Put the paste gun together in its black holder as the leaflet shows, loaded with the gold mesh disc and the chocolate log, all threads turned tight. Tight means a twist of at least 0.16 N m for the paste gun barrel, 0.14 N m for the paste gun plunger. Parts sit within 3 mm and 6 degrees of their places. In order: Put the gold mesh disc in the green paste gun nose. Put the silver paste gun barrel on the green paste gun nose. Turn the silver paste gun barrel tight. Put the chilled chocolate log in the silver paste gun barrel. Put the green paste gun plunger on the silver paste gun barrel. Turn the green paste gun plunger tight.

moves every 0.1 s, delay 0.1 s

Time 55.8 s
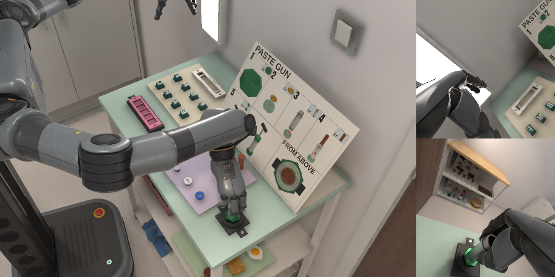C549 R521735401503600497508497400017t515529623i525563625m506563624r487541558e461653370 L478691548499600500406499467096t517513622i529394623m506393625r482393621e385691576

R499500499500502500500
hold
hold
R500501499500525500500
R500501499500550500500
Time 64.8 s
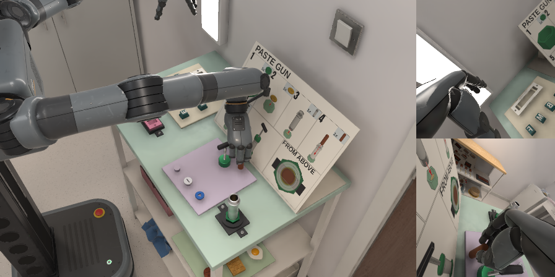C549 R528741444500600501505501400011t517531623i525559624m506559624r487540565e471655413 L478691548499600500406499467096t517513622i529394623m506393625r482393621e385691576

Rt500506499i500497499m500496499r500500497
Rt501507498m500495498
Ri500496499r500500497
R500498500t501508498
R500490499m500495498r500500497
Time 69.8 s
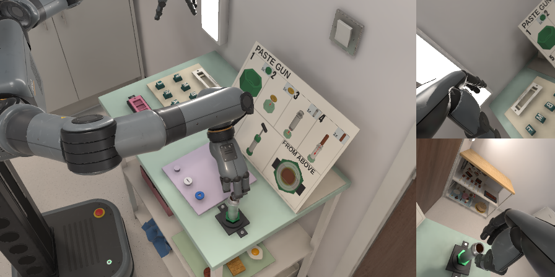C549 R520720408501600500534500406025t517526623i525568624m506567624r487540566e457640372 L478691547499600500405499467096t517513622i529394623m506393625r482393621e385691576

R496507552500495501500t501515496i499492498m500493497r500500498
R496507554500495500500t500499501i500500501m500501501r500500501
R495506553501495499500i500503501m500503501e514501538
R495506548501496500500m500505502
R496505541501496500500
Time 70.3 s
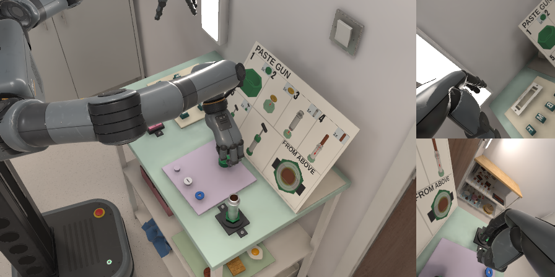C549 R518724436500600500543500410022t517528623i525567625m506567624r487540567e465641392 L478691548499600500406499467096t517513622i529394623m506393625r482393621e385691576

R497504531501497500500
R499502521500498500500
R499501511
hold
hold
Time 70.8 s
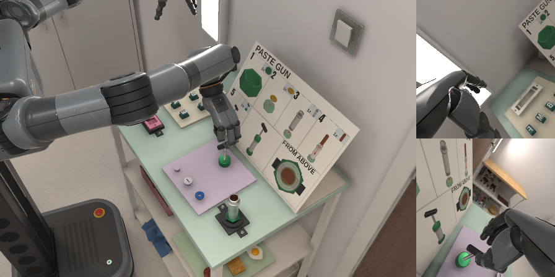C549 R516725449499600500546500411025t517526624i525568624m506568625r487540567e467642400 L478691548499600500406499467096t517513622i529394623m506393625r482393621e385691576

hold
hold
R500508500500498499500
R500516500500497499500
R499518500500498500500
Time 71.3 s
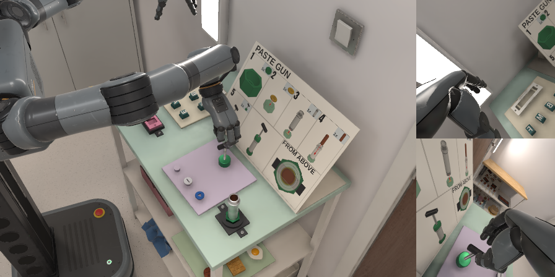C549 R516728449500600500548500412025t517526624i525568624m506568625r487540567e467644400 L478691548499600500406499467096t517513622i529394623m506393625r482393621e385691576

R499515500
R500509500
R500503500
hold
Rt500504500i500498500m500497500
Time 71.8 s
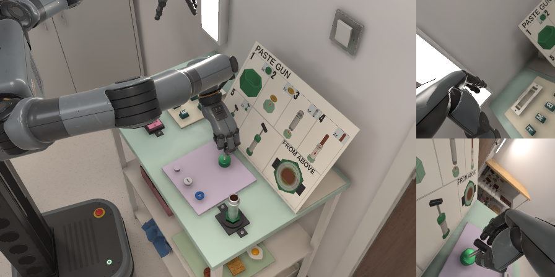C549 R516733449500600500549500413025t517526624i525568624m506568625r487540567e468646400 L478691548499600500406499467096t517513622i529394623m506393625r482393621e385691576

Rt500507500i500496500m500495500
Ri500496500m500495500
Rt500506500i500495500m500495500
Rt500505500i500495500m500495500
Rt500505500i500495500m500495500
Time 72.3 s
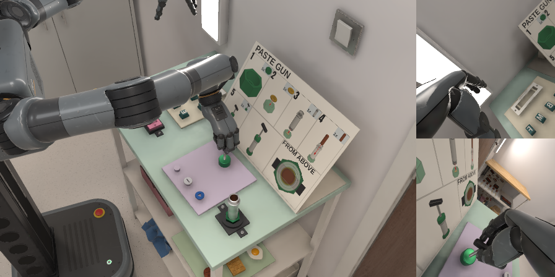C549 R516733449500600500549500413011t517534624i525562625m506561625r487540567e468646400 L478691548499600500406499467096t517513622i529394623m506393625r482393621e385691576

Rt500501500i500495500m500499500
Rt500507497i500498499m500497498r500500499
Rt502520493i499492497m500491496r500500497
Rt504531487i499487495m500486493
Rt504532485i499485494m500485492r500500497
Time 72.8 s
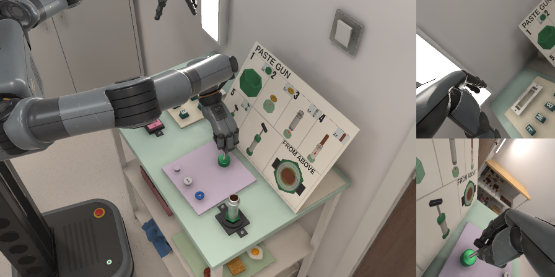C549 R516733449500600500549500413007t517536623i525561625m506560625r487540565e468646400 L478691548499600500406499467096t517513622i529394623m506393625r482393621e385691576

Ri499484493m500484492r500500497
Rr500500497
Ri499484494r500500497
Rr500500497
R500498500
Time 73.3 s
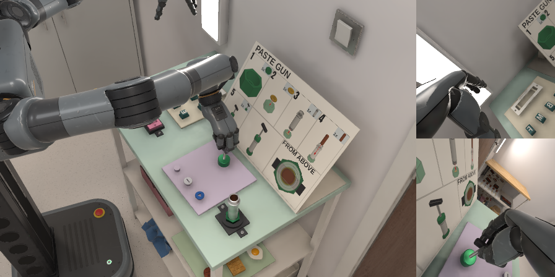C549 R516733449500600500549500413007t516537623i525561624m506560624r487540560e468646400 L478691548499600500406499467096t517513622i529394623m506393625r482393621e385691576

R500490498r500501497
R500479494500498500500
R501471480500487500500
R503467464500476500500t505530486r500501499
R504467451500469501500
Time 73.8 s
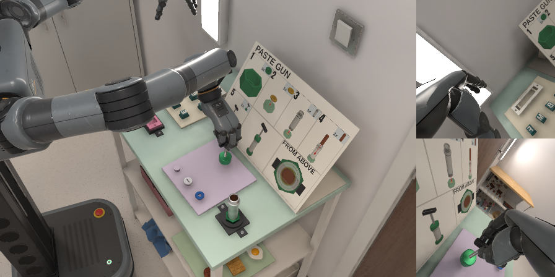C549 R517721440501600500565500424007t517537623i525561625m506560624r487541557e463638387 L478691548499600499406499467096t517513622i529394623m506393625r482393621e385691576

R504468445500465501500
R504469444500464500500r500501499
R504470445500465500500
R503472448500467501500
R503476453500470501500
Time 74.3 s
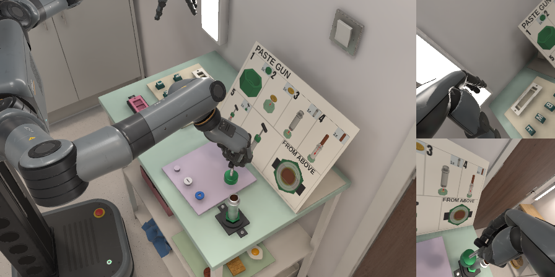C549 R520705410500600501598500481007t517537623i525561625m506560624r486543556e436643349 L478691547499600499405499467096t517513622i529394623m506393625r482393621e385691576

R503489467500479500500
R502503481500488500500
R501506493
R501502499
hold
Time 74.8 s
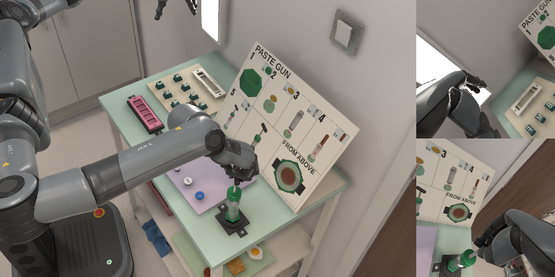C549 R521703400500600501600500502007t517537623i525561625m506560624r486543556e428648342 L478691548499600500406499467096t517513622i529394623m506393625r482393621e385691576

hold
R498504500500500497500
R497508501500500494500
R497508501
R498507501
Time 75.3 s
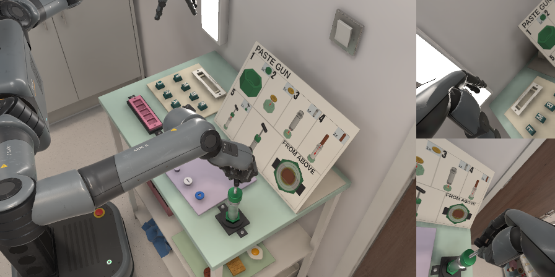C549 R520706401505600501600495502007t517537623i525561625m506560624r486543556e426649341 L478691547499600500406499467096t517513622i529394623m506393625r482393621e385691576

R499508500
R500507500500499500500
R500504500
hold
hold
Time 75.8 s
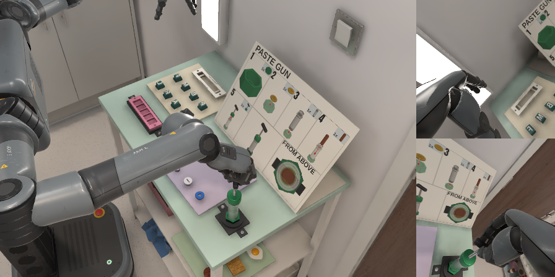C549 R520708401506600501600494503007t517537623i525561625m506560624r486543556e426649341 L477691548500600500406499467096t517513622i529394623m506393625r482393621e385691576

hold
R501502500500521500500
R501502501500542500500e528483520
R502502502499551500500
R503501501499555500500
R502501500499557500500e544481546
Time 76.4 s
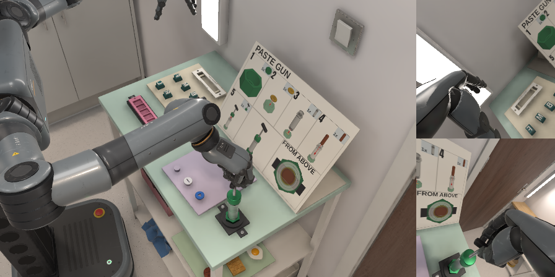C549 R520708401505600499584495445007t517537623i525561625m506560624r486543556e440641353 L477691548500600500406499467096t517513622i529394623m506393625r482393621e385691576

R502501500499557500500
R502501499499557500500
R502501499499557500500
R501501499499557500500
R501501499499557500500e524515532
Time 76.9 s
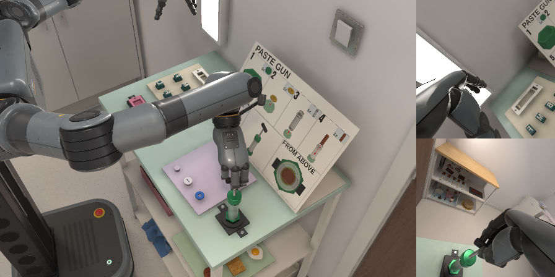C549 R521708401501600495491495401007t517537623i525561625m506560624r486543556e459641375 L478691548500600500406499467096t517513622i529394623m506393625r482393621e385691576

R500502498499556500500t505529486i499483493e519515528
R499502498499557500500e514509528
R500502497500556500500e510504526
R501502497500556499500t504527488i499485494m500486493e507504518
R501501498500540499500t502513496i499493498m500493497e503503508
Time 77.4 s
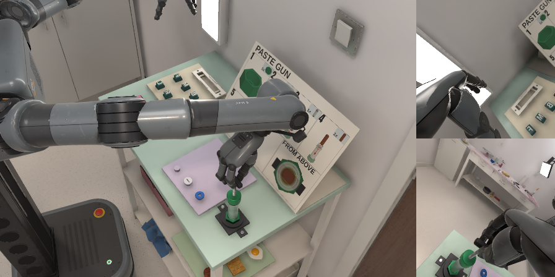C549 R521708400495600497408495460007t517537623i525560624m506560624r486543556e466645389 L478691548500600500406499467096t517513622i529394623m506393625r482393621e385691576

R501500498500518500500t500499500i500501500m500500501
R500499499500503500500m500501500
R500499500500496500500t500499500i500502500m500502500
R500497501500494500500t500499500i500502500m500502499
R499494501500495500500t500497500i500504500m500504500
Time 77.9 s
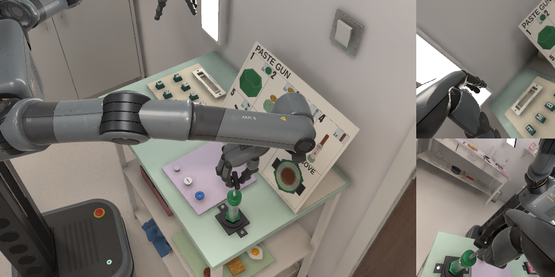C549 R521708399495600498402495481012t516534624i525563625m506562625r486543556e466645390 L478691548499600500406499467096t517513622i529394623m506393625r482393621e385691576

R499491501500492499500t500489500i501510500m500508500r500499505
R499488501500485500500i501508500m500506500
R499489502500471501500t500493500i500504500r500499505
R499494502500455501500i500499500r500499505e491486491
R499497502500447501500r500499505e487485481
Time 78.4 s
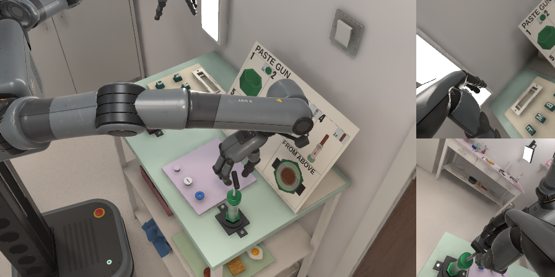C549 R521703400496600496415495447029t516524624i526571625m506569625r487541561e463638389 L478691547499600500406499467096t517513622i529394623m506393625r482393621e385691576

R500497501500444500500r500499504
R499499501500444500500e479481474
R498500501500444501500r500500501e478490465
R499500501500444501500e475499457
R499500501500445500500e472509451
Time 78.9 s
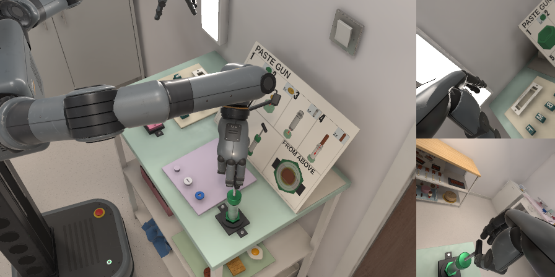C549 R521703401501600495506495400029t516524624i526570625m506569625r487540566e452632372 L478691548499600499406499467096t517513622i529394623m506393625r482393621e385691576

R499500500500444500500
R499500499500444500500
R498500499501444501500
R498501499501445501500
R499504499501450500500
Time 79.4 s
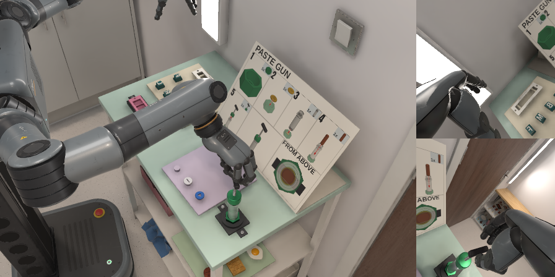C549 R520702401505600498591495458029t516524624i526570625m506569625r487540566e432643346 L478691547499600499405499467096t517513622i529394623m506393625r482393621e385691576

R499509498501455501500t500502500i500499500m500499500
R500512498501469501500t500506500i500495500m500495500
R501514498501486500500
R500511499501496500500t500505500i500495500m500495500
Rt500505500i499495500m500495500
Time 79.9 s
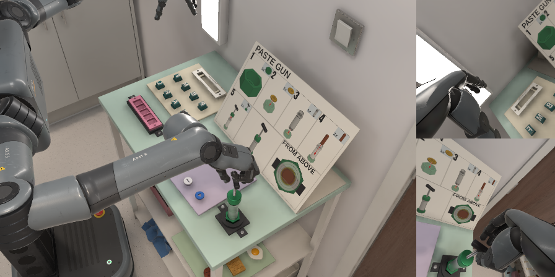C549 R520708400505600500599495516020t516529624i525566625m506565625r487540566e425650340 L478691547499600500405499467096t517513622i529394623m506393625r482393621e385691576

Rt500505500i499495500m500495500
Rt500505500i499494500m500495500
Rt500505500i499494500m500495500
R500501500500503500500t501502499i500499499m500499499
R500502501500518500500t502513495i500494497m500494497r500500499
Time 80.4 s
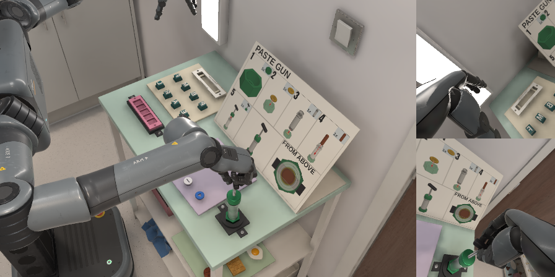C549 R520708400505600501599494515010t516533624i525559625m506560625r487540566e425650341 L478691548499600500406499467096t517513622i529394623m506393625r482393621e385691576

R501502501500535500500t503525489i499489495m500489494r500500497
R502502502500545500500t505532485i499485494m500485492
R502501502500552500500t505530486r500500497
R502500501499557499500t505529487r500500497
R502500501499559499500m500485493
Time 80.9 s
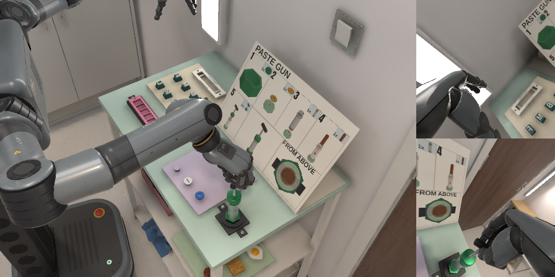C549 R521709401504600499582496443007t516536623i525559624m506560624r487540563e441641354 L478691548499600500406499467096t517513622i529394623m506393625r482393621e385691576

R501500501499559500500r500500497
R501500501499559500500e538496549
R501500500499559500500r500501497
R501500500499559500500
R501500500499559499500
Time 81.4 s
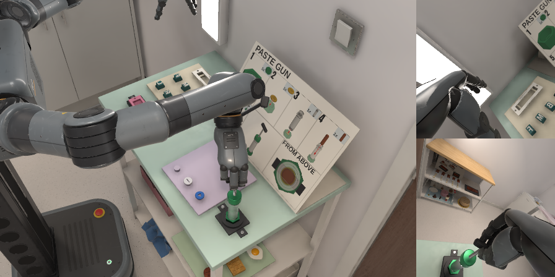C549 R521709401500600495484495401007t516536623i525559624m506560624r487541559e460641377 L478691548499600500406499467096t517513622i529394623m506393625r482393621e385691576

R500501498500559500500r500501498e518515528
R500501498500559500500e511505529
R501500498500558499500e509503524
R501500499500549499500t503518493i499491497m500491496e505504512
R501499499500527499500t500503499i500498499m500498499r500500501
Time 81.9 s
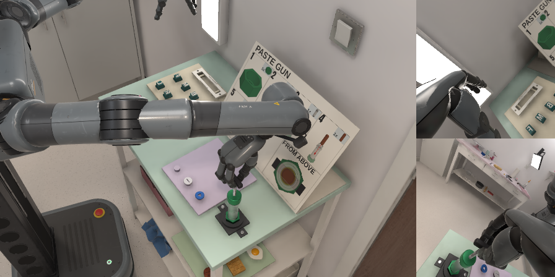C549 R521709400495600497405494471007t516536623i525559624m506560624r487542556e467646389 L478691548499600500406499467096t517513622i529394623m506393625r482393621e385691576

Rt500499500i500501500m500501500
R500498499501498500500t500499500i500502500m500501500
R500497500500495500500t500499500i500502500m500502500
R500495501500494499500t500498500i500502500m500502500
R499492500500492499500t501492500i501507500m500507500r500499503e498489504
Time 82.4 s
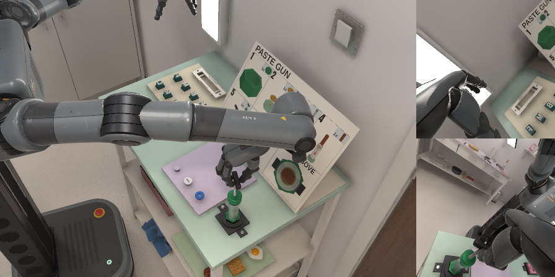C549 R521708400495600498402495481012t516533623i525562624m506562625r487542557e466645390 L478691548499600500406499467096t517513622i529394623m506393625r482393621e385691576

R499488500500488500500t501491500i501508500m500507500r500499505
R499487501500478501500r500498506
R499492501500461501500r500499505e493487495
R500497502500449501500r500499504e489486485
R501498501500445500500r500500503
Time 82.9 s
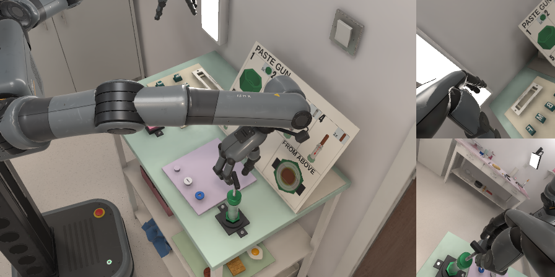C549 R521703400497600496422495437029t517524623i526570624m506569625r487540564e462638388 L478691548499600500406499467096t517513622i529394623m506393625r482393621e385691576

R499498501500444500500
R498499502500443501500e478486468
R498500502500444501500e477498457
R499500500500445500500e474506452
R499500499500445500500
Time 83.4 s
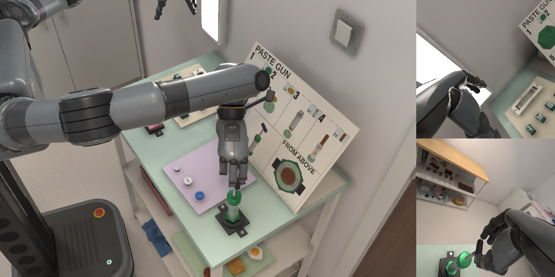C549 R521703401501600495519495402029t517524623i526570624m506569625r487540566e450632369 L478691548499600499406499467096t517513622i529394623m506393625r482393621e385691576

R499500500500444500500
R498500500500444500500
R498500499501444501500
R499503499501447501500
R499508498501453501500
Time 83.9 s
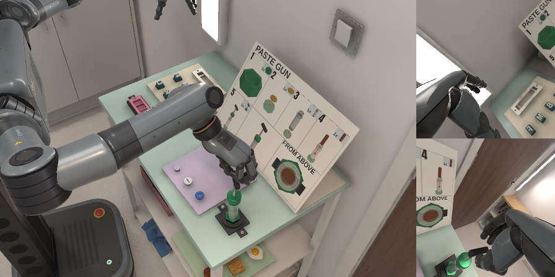C549 R520703401505600498595495470029t517524623i526570624m506569625r487540566e430645344 L478691548499600499405499467096t517513622i529394623m506393625r482393621e385691576

R500510498501464500500t500503500i500497500m500496500
R501513498501480500500t500504500i500496500m500495500
R500513499501492500500m500495500
Rt500503500i500496500m500495500
Rt500503500i500496500m500495500
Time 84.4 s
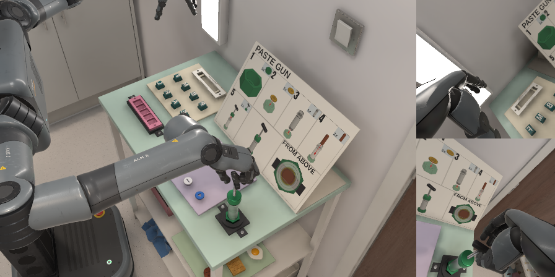C549 R520708400506600501599494516021t517528623i525566624m506565625r487540566e425650341 L478691548499600500406499467096t517513622i529394623m506393625r482393621e385691576

R500501499i500496500m500495500
Rt500503500i500496500m500495500
Rt500503500i500496500m500495500
Rt500503500i500496500m500495500
R499500501500511501500t500499500i500496500m500500499
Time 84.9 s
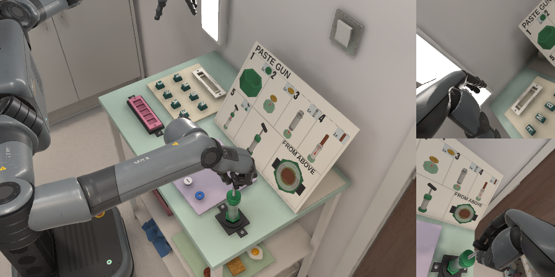C549 R521708400506600501599494516012t517531623i525560624m506558625r487540566e425650341 L478691548499600500406499467096t517513622i529394623m506393625r482393621e385691576

R500501501500529501500i500496500
R500502501500541500500i500495500
R501501501499549499500i500495500
R502500501499556499500i500495500
R502500501499559499500t502512497i500496498m500495498r500500499e546476548
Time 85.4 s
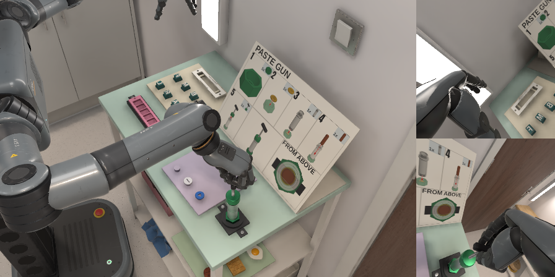C549 R520709400504600499587495450012t516528624i524554625m506560625r487540566e439641352 L478691547499600500406499467096t517513622i529394623m506393625r482393621e385691576

R501500501499559499500t503524492i499492495m500490495r500500497
R501499501499560499500t505534487i499487493m500485493
R501499501499559500500t504531487r500500497
R501499500499559500500t504529488i499484493m500485493r500500497
R501499500500559500500e525516534
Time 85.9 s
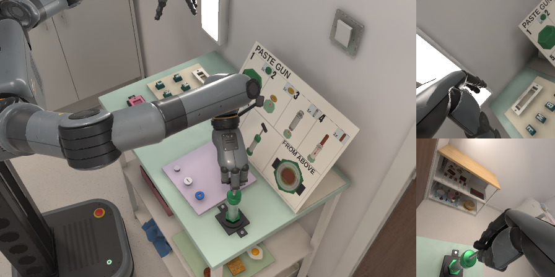C549 R521709401501600495492495400007t516533623i524555624m506558624r487540563e459640376 L478691548499600500406499467096t517513622i529394623m506393625r482393621e385691576

R501499500500559499500r500500497
R500500499500559500500e515514526
R499500498500558500500r500500497e510505525
R500499498500555499500t503523491i499487494m500488494e506503516
R501498498500537499500t501509497i500495498m500495498r500501500
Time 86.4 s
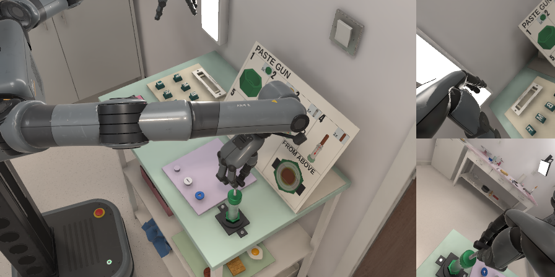C549 R521709400495600497407494463007t517533623i524555624m506558624r487540559e466646389 L478691548499600500406499467096t517513622i529394623m506393625r482393621e385691576

R501498499500515499500t500499500i500501500m500501500r500500502e501500501
R500498499501501499500t500499500
R499497501501495500500t500499500i500502500m500502500
R499495500500494500500t500499500i500502500m500502500
R500493500500494500500t500496500i501506500m500505500r500500501
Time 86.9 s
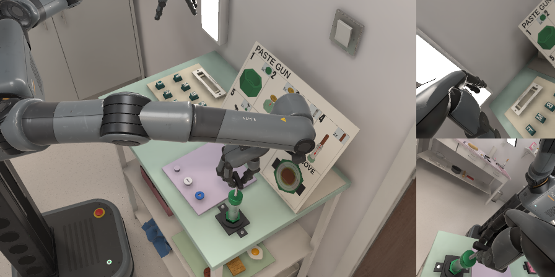C549 R521708400495600498402495481012t516530623i524557625m506560624r487540560e466645389 L478691548499600500406499467096t517513622i529394623m506393625r482393621e385691576

R500490500500490500500t500492500i501513500m500508500r500500503
R500488501500483500500t500494500i501511500m500507500r500500505
R499490501500468500500t500498500m500505500e493484500
R499495502500453501500i500502500r500500503e490484491
R499497502500446501500e486481486
